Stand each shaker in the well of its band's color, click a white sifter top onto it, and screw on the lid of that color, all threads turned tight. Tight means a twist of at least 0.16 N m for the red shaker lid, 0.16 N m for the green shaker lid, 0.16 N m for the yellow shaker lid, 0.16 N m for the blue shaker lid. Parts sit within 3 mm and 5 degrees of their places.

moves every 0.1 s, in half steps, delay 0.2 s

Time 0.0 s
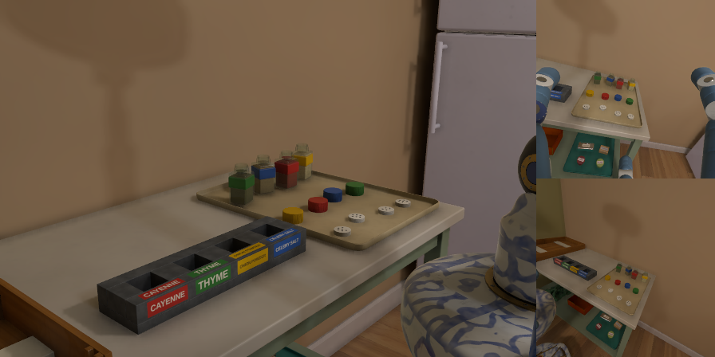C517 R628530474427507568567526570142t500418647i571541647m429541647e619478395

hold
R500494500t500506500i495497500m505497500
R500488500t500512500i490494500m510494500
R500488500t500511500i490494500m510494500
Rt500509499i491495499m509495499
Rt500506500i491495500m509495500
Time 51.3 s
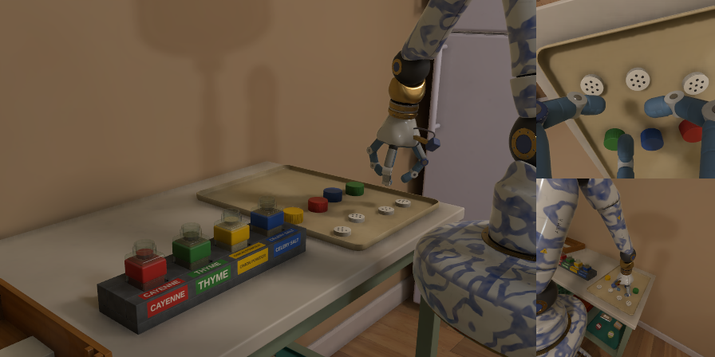C517 R566596549493599512401494487044t500469636i525514632m475515632e595474495

R512546511t500503499i495497497m505497497
R501528502t500499500i500499500m500500499
Rt500501499i502501501m497501501
hold
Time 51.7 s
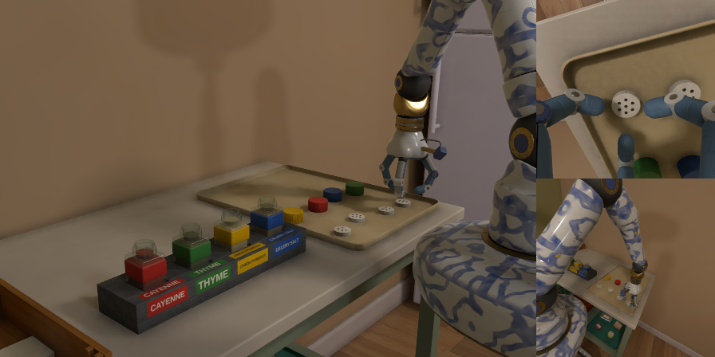C517 R576608557500600500400500491042t500469634i524514632m477514632e593481509

Rt500501499m498501501
hold
hold
R500508500
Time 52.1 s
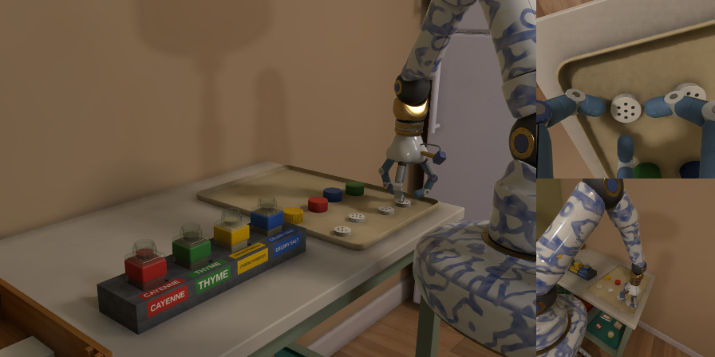C517 R576609557500600500400500491044t500470633i526515633m474515632e592481510

R498516501
R498520501
R500520500t500504500i497499500m502499500
R500516500t500506500i496498500m504498500
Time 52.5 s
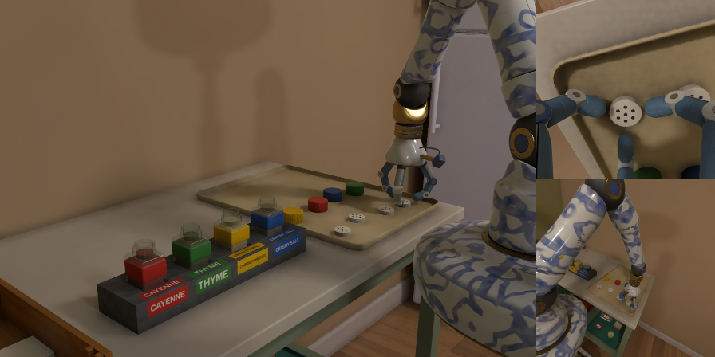C517 R576611557500600500400500491044t500470633i526515633m474515632e592482511

R500510500i496497500
R500506500t500504500i496498501m504498500
Ri497498501m504498500
Rt500502501i497498501m504498501
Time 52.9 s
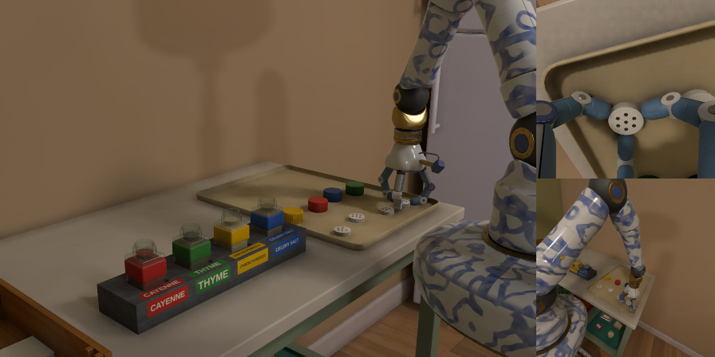C517 R576613557500600500400500491035t500475632i522513632m477513632e591483513

Rt500498500i500500501m500499500
Rt500500499i497498499m503498498
Rt500501498i496498498
R502500499t500503499m504498498
R502492499
R500478500i497498499
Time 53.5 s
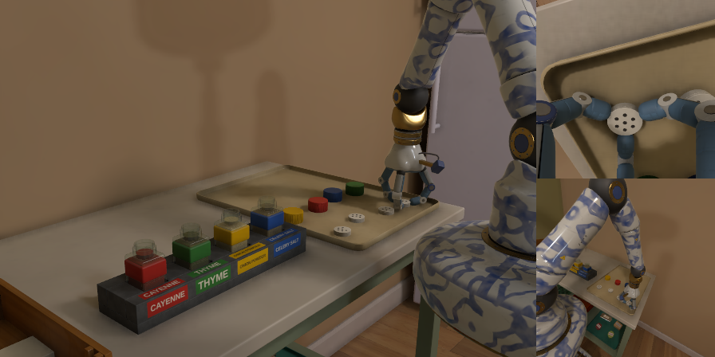C517 R575614557500600500400500491031t500476631i520511631m480512632e591484513

R500468500
R500478500
R500492500
hold
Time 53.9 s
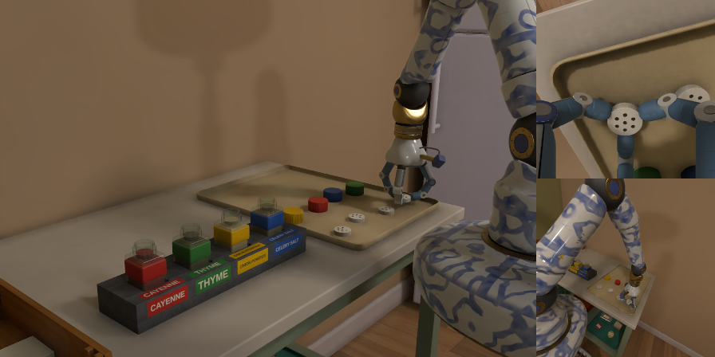C517 R576610557500600500400500491031t500476632i520511632m480512632e592482510

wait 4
R500502500
hold
hold
hold
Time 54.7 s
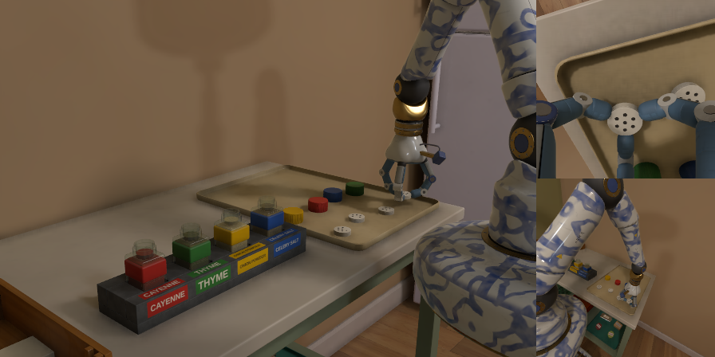C517 R576609557500600500400500491031t500476632i520511632m480512632e592481510

R491482490503500501500
R479462480505498503500
R460452462513496506500
R443452449518496511500
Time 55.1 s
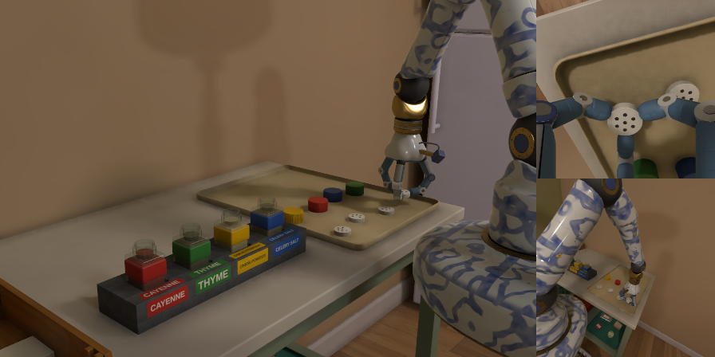C517 R574606556499600502400499491031t500476632i520511632m480512632e592480508

R434452440521494514500i497497498m503497499
R431456436521492518500
R428460435514492518500
R428464435509492514500
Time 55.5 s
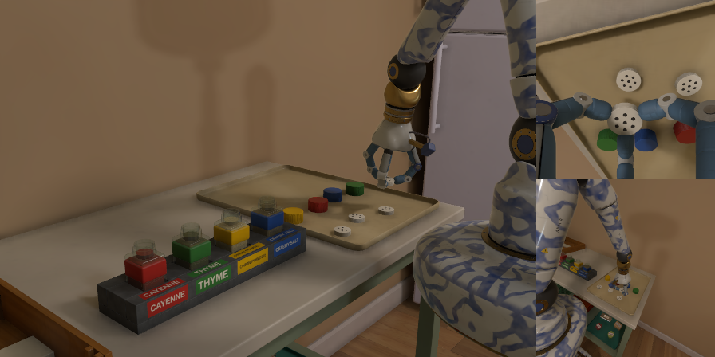C517 R563597547493599514401494487031t500476632i520511632m480511632e594473492

R426466436501492510500
R426468436496490508500
R426472436496490508500
R424474434497490509500
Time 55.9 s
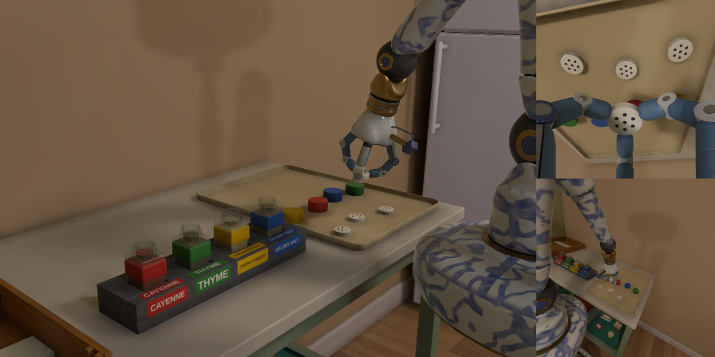C517 R545588532481596521403485480031t500476632i520511631m480511632e598469479

R424476434497490509500
R424478434494490506500
R422480435491490497500
R420484436487492487500
